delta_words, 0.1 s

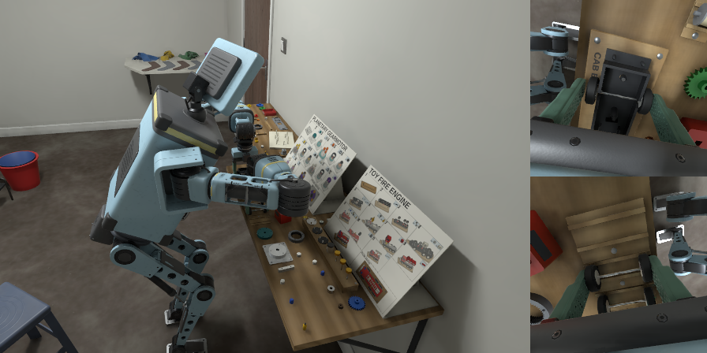R -1 847 1158, 0 100 0, -96 0 -27, 71. L -65 834 1424, 0 100 0, 96 0 28, 80. Base. Camera 871, 2 51 86, 100 -4 0

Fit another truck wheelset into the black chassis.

R up 17 tipaway 0 close 9 L right 1 up 25 away 1 tipaway 0 open 6 B500500500
